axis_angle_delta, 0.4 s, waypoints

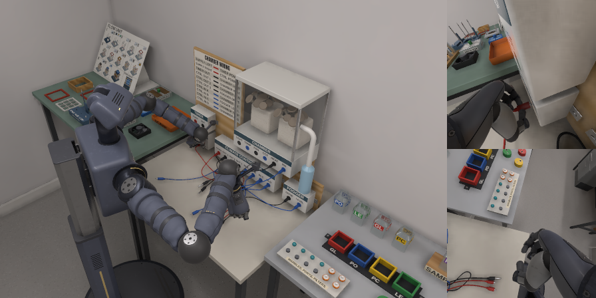R 411 -339 1059, 17 49 -85, 0 -87 -50, 9, tips 18 30 106, 18 64 108, 7 43 74, -10 40 66, -22 39 60. L 579 354 833, 35 11 -93, 30 -95 0, 1, tips 18 -35 106, 18 -58 107, 7 -45 63, -10 -44 56, -22 -42 50. Base. Camera -143 -1208 2133, 39 69 -61, 88 -48 1

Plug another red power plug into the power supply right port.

right position: 0.0 0.0 0.0; gripper: 0.9; thumb: 0.0 0.1 0.0; index: 0.0 0.0 0.0; middle: 0.0 0.0 0.0; ring: 0.0 0.0 0.0; little: 0.1 0.1 0.0
left position: 0.4 0.0 -0.1; rotation: 0.01 -0.02 -1.00 0.8; gripper: 0.0; thumb: 0.4 -2.7 -1.9; index: 0.6 2.5 -1.8; middle: 0.0 0.0 0.0; ring: 0.0 0.0 0.0; little: 0.0 0.0 0.0
